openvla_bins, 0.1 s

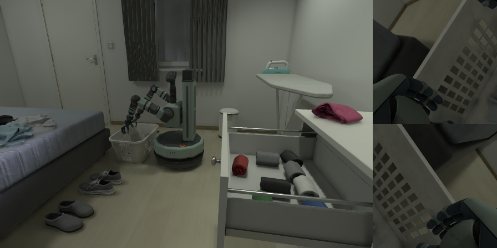R -595 29 2374, 9 95 30, -99 5 12, 23, tips 13 22 104, 17 58 105, 3 59 105, -10 60 102. L -630 91 2182, 9 95 31, 90 5 -42, 27, tips 13 -20 105, 18 -59 105, 3 -59 105, -11 -60 102. Base. Camera 1066, 0 -95 -32

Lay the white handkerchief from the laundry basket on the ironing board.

126 144 133 129 128 129 87 128 128 128 128 128 128 128 128 128 128 128 128 127 144 135 128 127 129 91 128 128 128 128 128 128 128 128 128 128 128 128 128 128 128
